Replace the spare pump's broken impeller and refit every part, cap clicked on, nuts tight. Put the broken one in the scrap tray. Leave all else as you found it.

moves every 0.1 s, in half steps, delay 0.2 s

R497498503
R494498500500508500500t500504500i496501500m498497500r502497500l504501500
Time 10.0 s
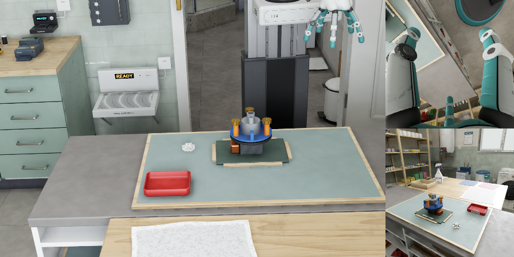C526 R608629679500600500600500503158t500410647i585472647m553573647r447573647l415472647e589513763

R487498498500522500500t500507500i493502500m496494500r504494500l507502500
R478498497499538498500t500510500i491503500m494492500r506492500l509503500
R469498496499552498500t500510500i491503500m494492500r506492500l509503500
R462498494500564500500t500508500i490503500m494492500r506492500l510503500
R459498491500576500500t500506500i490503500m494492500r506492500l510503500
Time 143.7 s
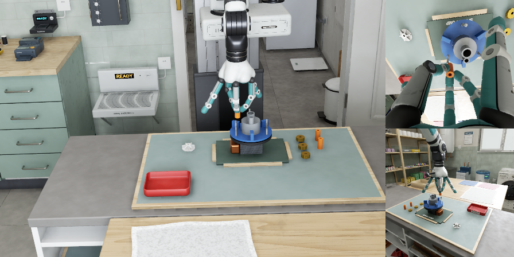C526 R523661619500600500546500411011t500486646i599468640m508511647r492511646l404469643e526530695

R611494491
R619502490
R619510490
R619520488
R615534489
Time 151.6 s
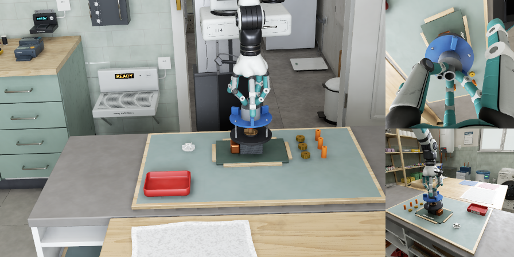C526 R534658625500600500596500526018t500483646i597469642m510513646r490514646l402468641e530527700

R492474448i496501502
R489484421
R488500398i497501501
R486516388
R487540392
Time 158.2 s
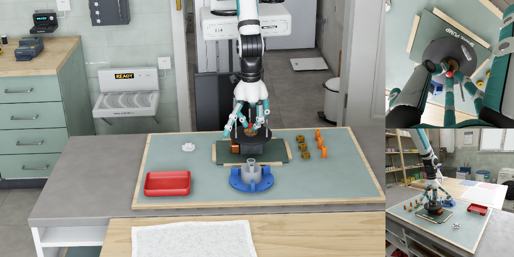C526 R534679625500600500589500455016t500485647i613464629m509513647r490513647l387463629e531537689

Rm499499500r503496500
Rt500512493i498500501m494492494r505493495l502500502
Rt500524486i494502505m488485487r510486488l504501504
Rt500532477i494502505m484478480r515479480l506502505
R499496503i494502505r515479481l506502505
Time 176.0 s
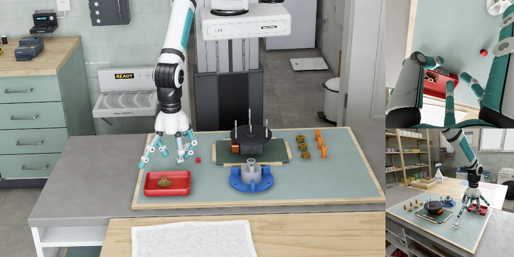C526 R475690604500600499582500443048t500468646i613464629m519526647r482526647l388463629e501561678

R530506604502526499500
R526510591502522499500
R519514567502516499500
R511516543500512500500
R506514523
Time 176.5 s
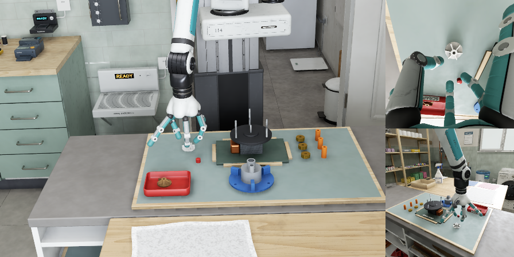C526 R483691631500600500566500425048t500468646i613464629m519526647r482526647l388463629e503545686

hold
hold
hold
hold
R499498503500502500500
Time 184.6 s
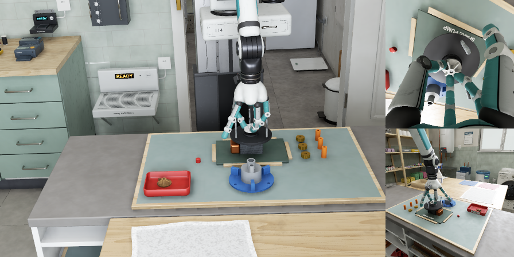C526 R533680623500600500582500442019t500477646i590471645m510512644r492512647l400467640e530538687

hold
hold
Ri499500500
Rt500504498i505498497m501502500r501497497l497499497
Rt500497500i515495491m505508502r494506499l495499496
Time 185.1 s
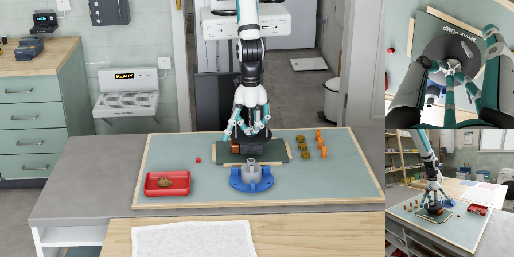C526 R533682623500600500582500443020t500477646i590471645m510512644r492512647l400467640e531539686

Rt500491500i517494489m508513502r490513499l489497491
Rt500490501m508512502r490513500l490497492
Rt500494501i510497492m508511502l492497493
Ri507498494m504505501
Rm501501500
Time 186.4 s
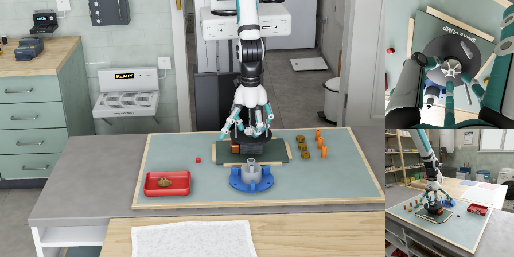C526 R533682623500600500582500443049t500468647i612464629m519527646r481526646l388463629e531539686

R490444501500482500500
R469448496500464500500
R444460490500448500500
R418478484500432500500
R402494481500422500500
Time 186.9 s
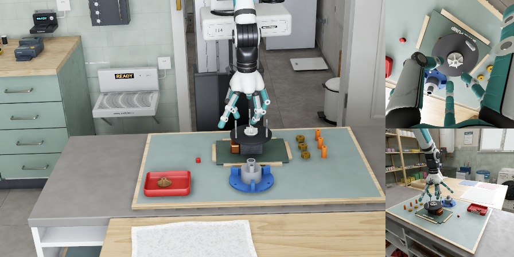C526 R529670622500600500591500459049t500468647i612464629m519527646r481526646l388463629e529533692

R397510479500416500500
R397524479500414500500
R404546481501410502500
R414568484499408503500
R437582488498414501500
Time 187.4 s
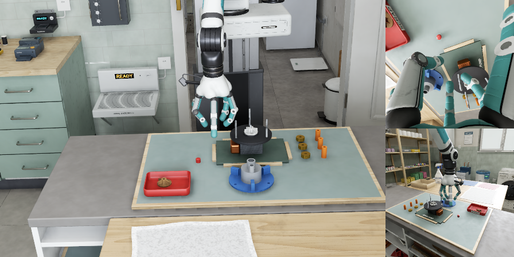C526 R504672617501600500595499531049t500468647i612464629m519527646r481526646l388463629e517537689

R460582495498424501500
R480570498498440501500
R494550502498456501500
R501528502498474501500
R501510502
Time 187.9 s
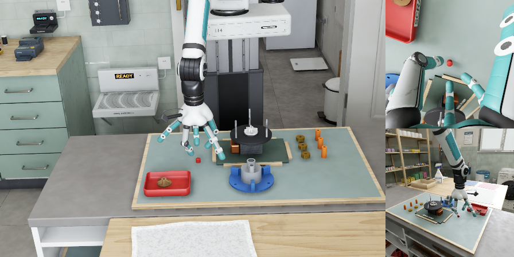C526 R491692614501600500554499584049t500468647i612464629m519526646r481526646l388463629e508552680

hold
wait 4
R503498501
hold
hold
hold
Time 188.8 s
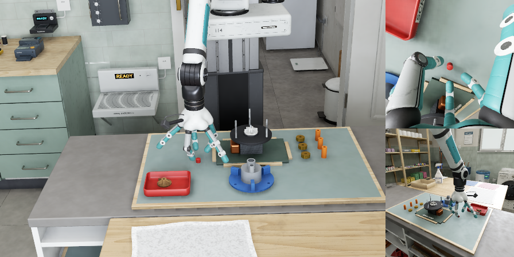C526 R491695614500600500547500588049t500468647i612464629m519526646r481526646l388463629e508554679

R499506504t500503499m499499500r501499500
R501514504t500507499m497496500r503496500
R501518504t500509500m495493500r505494500
R501516504t500504500m494492500r506492500
R501516504t500504500m497496500r503496500
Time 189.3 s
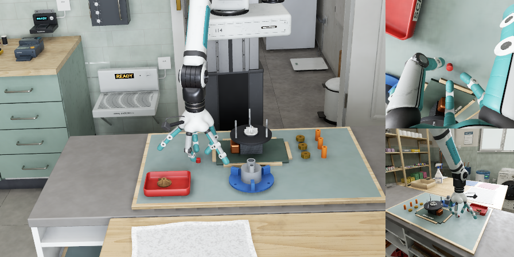C526 R492697614500600500547500588042t500473646i612464629m518524647r483524646l388463629e508555678

R501516502t500503500m497496500r503496500
R498510501t500503499i499500501m499498499r501499499
Rt500501500i500499500m499499500r500499500
Rt500501499i500499500m499499499r501499499
Rt500504498i498501502m498497498r502497498l502501502
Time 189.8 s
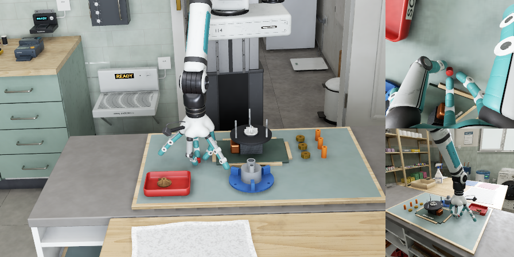C526 R492701614500600500547500588027t500479646i612464629m513518646r487518646l388463629e508558677

R501498502t500500501i500501500m499499501r500500501l499500500
Rt500502501m498498501r501498501
Rt500502501m499498501
Rt500504500i501499499m497496500r503496500
Rt500504500m497496500r503496500
Rt500504500m497496500r503496500
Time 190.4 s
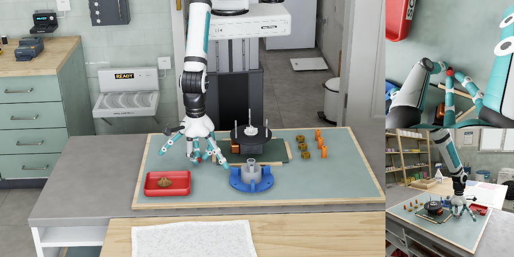C526 R492701614500600500547500588021t500482646i612464629m511515647r489515646l388464630e507558677

Rt500504500m497495499r503496500
Rt500504500m496495499r503496500
Rt500501500m499498499r501499500
Rt500507496i498501503m495494496r504494496l501500500
Rt500514490i494502505m492488491r508489491l503501503
Rt500519487m489485488r510486488l505502505
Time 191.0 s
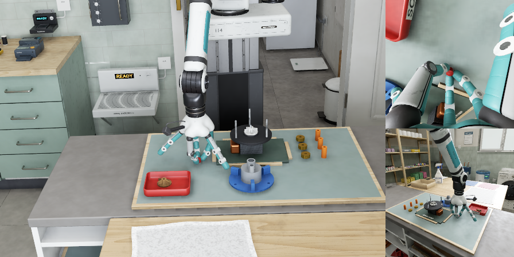C526 R492700614500600500547500588012t500486647i613463629m508512648r492511648l388464630e508558677

R499496503t500517488i492503507m489486489r510487490l506502505
R499484503500504500500t500517489i495502504l506502504
R501470502500510500500i497501502m490486490l505501504
R503450503500524500500l504501503
R506434504500540500500i497501502l505502504
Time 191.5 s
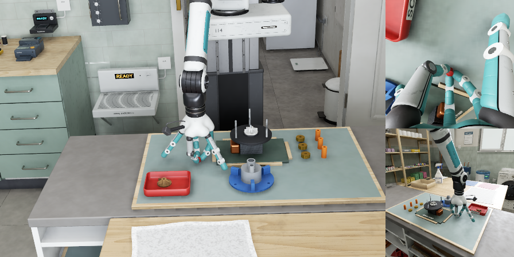C526 R492700614500600500548500588009t500488645i603467638m508511646r492510646l396466637e508558677

R515412505500556500500i496501503l502501502
R526400508500568500500
R545398514500576500500i498501501
R564406520502578499500i501500499
R586426523502578499500
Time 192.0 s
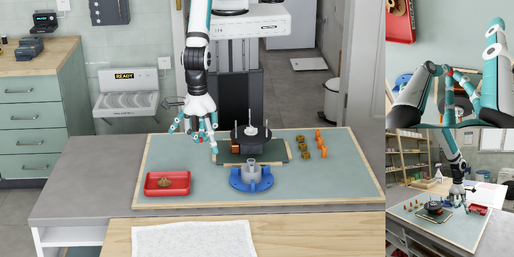C526 R495681615500600499579501561009t500488645i598468641m508510647r492510646l402468641e511544685

R600448526502578499500
R607472528502578499500
R604490529501574497500
R588506526499562498500
R568516518499550498500
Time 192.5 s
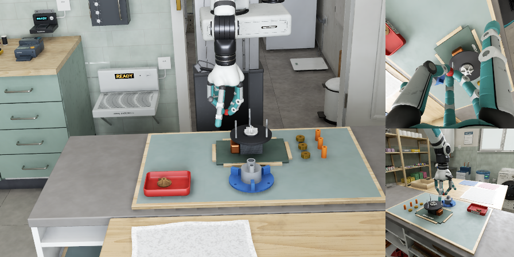C526 R518664621499600500600501494009t500488645i595469643m508510647r492510646l402468642e523531695

R540528511502534499500
R515540507502518499500
R501542504499508498500
R499534503
R497520503
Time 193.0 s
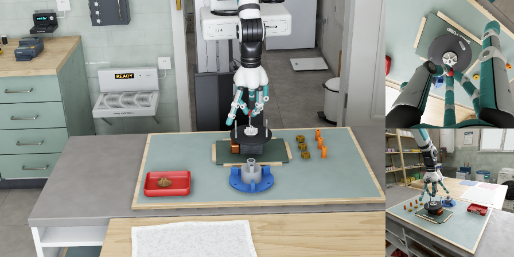C526 R534670625499600500589501455009t500488645i595469643m508510647r493510646l402468642e530532694

hold
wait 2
R498498501
hold
hold
R496498501m489486489
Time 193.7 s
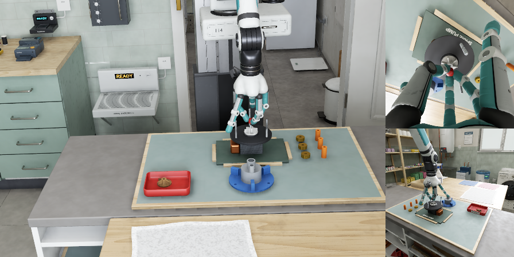C526 R534674625500600500589500454009t500488645i595469643m508510647r493510646l402468642e530534691

hold
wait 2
R498504501
R498508501
R498508501
R498508501
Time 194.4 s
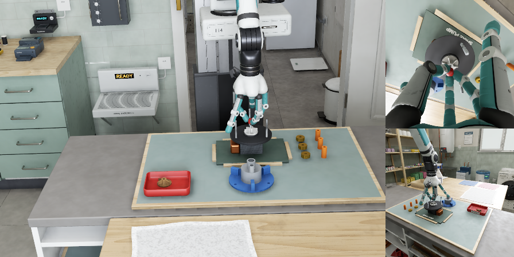C526 R533675625500600500589500454009t500488645i595469643m508511646r492510646l402468642e530534691

R499508503
R499506503
R499504503
hold
hold
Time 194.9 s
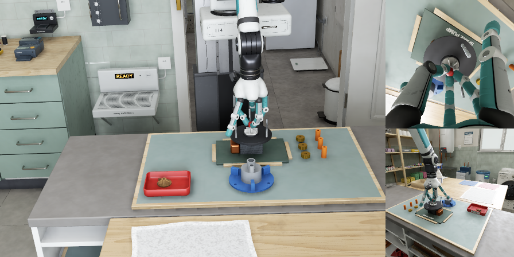C526 R533678625500600500589500454009t500488645i595469643m508511646r492510646l402468642e530536690

hold
R498500501t500520486m487483486r513485488
R498504501t500521485m486482485r513484487
R499506503t500522485
R499506503
R499508503
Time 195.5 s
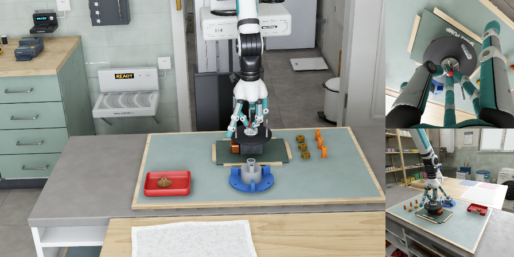C526 R533679625500600500589500454009t500488645i595469643m508510646r493510646l402468642e530536689

R498510501
R499512503
R499512503
hold
R498512501
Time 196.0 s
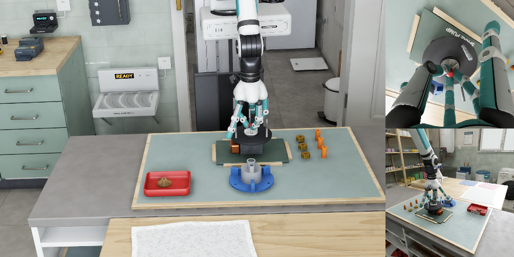C526 R534679625500600500589500454008t500488645i595469643m508510646r493509645l402468642e530537688

hold
Rt500522484m487483486r512484487
hold
R499508503
R497504503
R499502503
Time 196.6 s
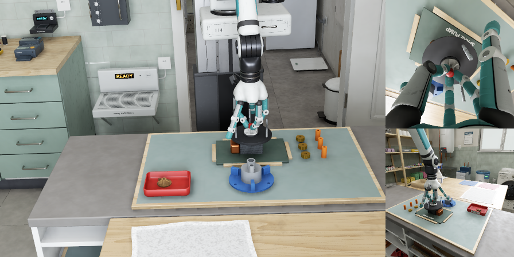C526 R534680625500600500589500454008t500488645i595469643m508509645r493509645l402468642e530537688

R499498503
R499496503
R499494503
R499494503
hold
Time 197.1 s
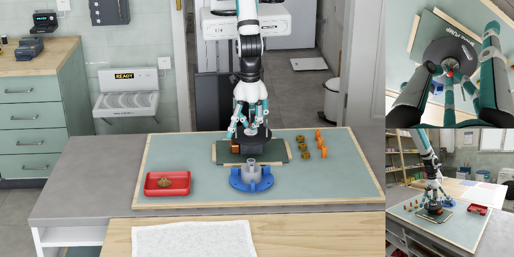C526 R533679625500600500589500454008t500488645i595469643m508510646r493509645l402468642e530537689

hold
Rt500512493i503499498m493491494r507491494l499500499
Rt500499500i501500500m500499500r500499500l499500500
R498496501m500501500r500501500
Rm500500499r500500499l499499499
Rt500500499m500501499r500500499
Rt500500499m500501499r499501499l499500500
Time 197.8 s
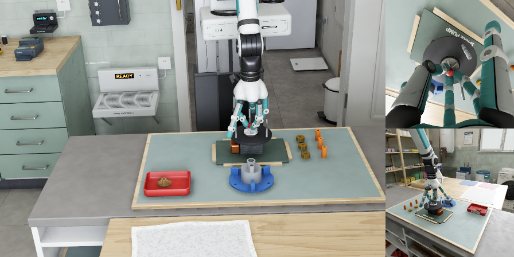C526 R534679625500600500589500454012t500485646i595469643m509511647r492510646l403469642e530537689

Rt500495500i504498497m503504500r496505500l496499498
Rt500490500i510496493m505508500r494509500l491497493
Rt500490501i513496491m506508501r494509501l494498495
Ri512496491l492497494
Ri508498493l492497493
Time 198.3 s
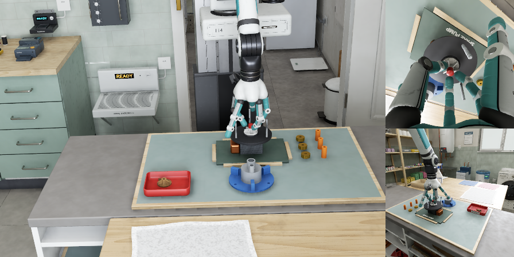C526 R533679625500600500589500454026t500478646i602467639m512517646r487516646l397467638e530537689

Ri504499496l493498494
Ri503499497
Ri502499498
Ri502499498l499499499
R499496503
R499490503
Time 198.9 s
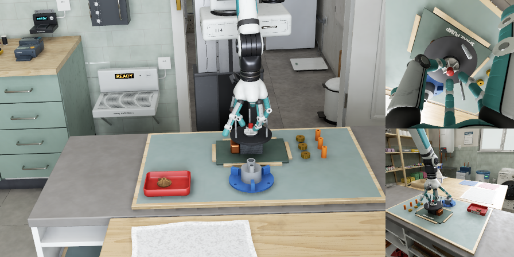C526 R533679625500600500589500454036t500474646i611464631m515521647r485521646l388464630e530537689

R499478503
R497460497500494500500
R496444489500486500500
R494442466500476500500
R491450433500468500500
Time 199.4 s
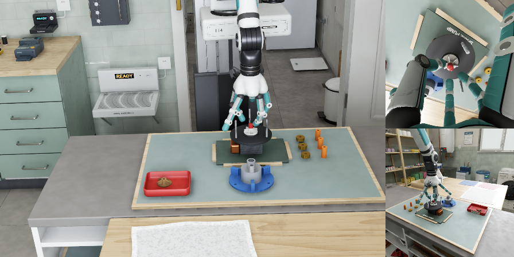C526 R533673624500600500590500457036t500474646i613463629m516521647r484521646l388463629e530534691

R488468405500460500500
R487484386500456500500
R486504382500454500500
R488524388500454500500
R490546410498458501500
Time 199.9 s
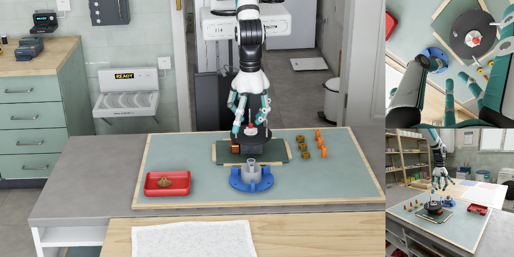C526 R531664601500600500599500489036t500474646i613463629m516521647r485521646l388463629e529540686

R491564438497464499500
R494564464497470499500
R497552486498478501500
R499532498498488501500
R499514503
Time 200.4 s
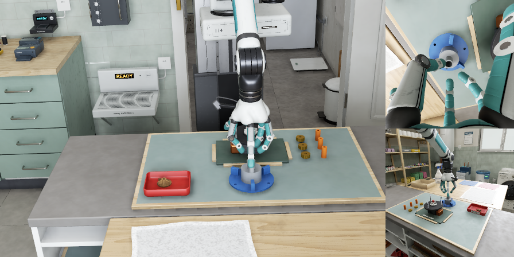C526 R529678583500600501597500524036t500474646i613463629m516521647r485521646l388463629e528563672

R496502501497500499500
hold
R499498503
R499502503
R499512503
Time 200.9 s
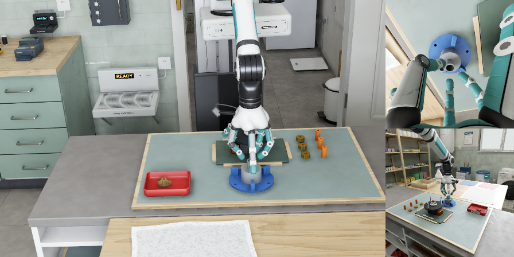C526 R529681582500600500596500527036t500474646i613463629m516521647r485521646l388463629e528566671

R499520503
R497522503
R497520503
R498518501
R499514503
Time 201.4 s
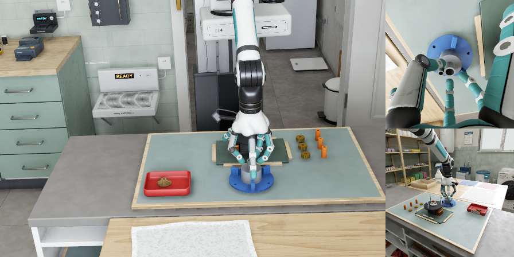C526 R529685583500600500596500527036t500474646i613463629m516521647r485521646l388463629e528569670

R499506503
hold
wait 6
R499498504t500503500m498497500r502498500
Rt500505500m497496500r503496500
Rm497496500
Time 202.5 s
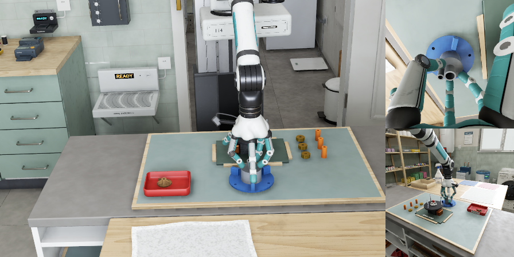C526 R529688582500600500596500527036t500474646i613463629m516521647r485521646l388463629e528571669

Rt500505500m497496500r503496500
Rt500505500m497496500r503496500
Rt500505500m496496500r503496500
Rt500505500m496495500r503496500
Rt500503498m498497498r502498498
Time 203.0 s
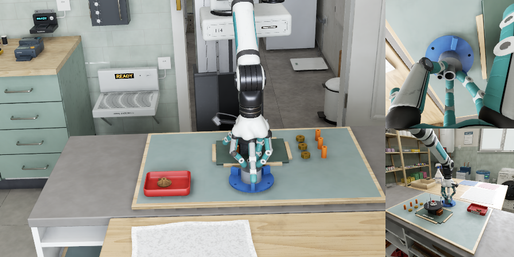C526 R529688583500600500596500527023t500481647i613463629m512516647r488516647l388463629e528570669

Rt500509495i496501504m495493495r505493495l502501502
Rt500514491i494502505m492489491r508489492l505502505
R498490501t500516491i494502505m491488492r509488492l506502505
R498474501t500515491i494502505l506502505
R497454503i494502505m492489492l506502505
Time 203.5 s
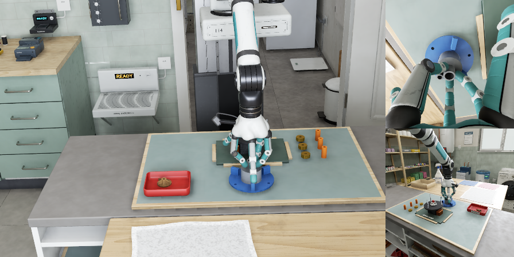C526 R529688583500600500596500527018t500483646i610464632m510514647r489514646l389464631e528570669

R499436509i494502505l506502505
R500412517i494502504m492488492l506502505
R503396533i494502504l504501503
R504394554
R506408578i495502503
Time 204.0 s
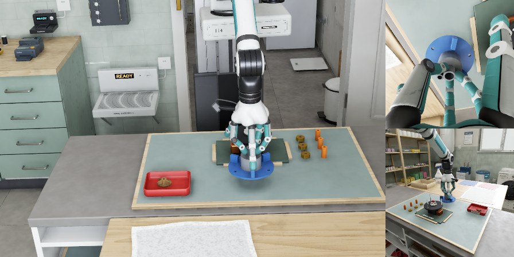C526 R529675584500600500596500527018t500483646i601467639m510514646r490514646l399467639e528561673

R508430601
R511456615
R511476615i497501501r508488492
R511490602
R508496582i497501501
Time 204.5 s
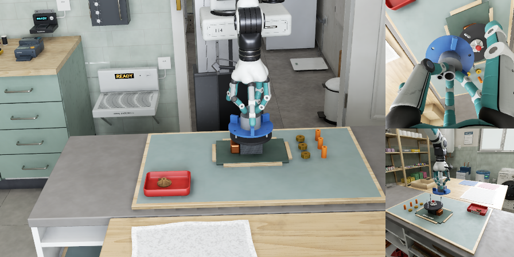C526 R531655606500600499596500527018t500483646i594469643m510513646r490514646l400467640e529535691

R504498560i497501501m493489493r507488493
R501498538
R500498517
hold
hold
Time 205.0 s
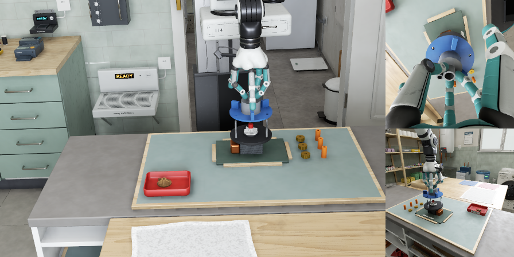C526 R534654625500600500596500527018t500483646i590471645m510513646r489514646l400467640e530525703

hold
R496502501
R496506499
R497508499
R498508501
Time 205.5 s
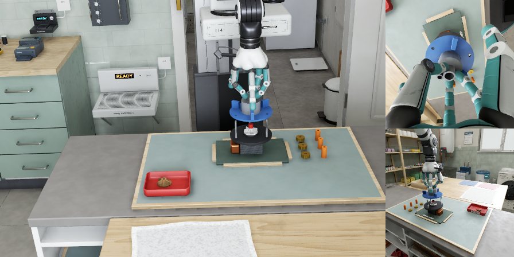C526 R534654625500600500596500527018t500483646i589471645m510513646r489514646l400467640e530525702

R499508504
R498506505
R497506503
R498506501
R498504501
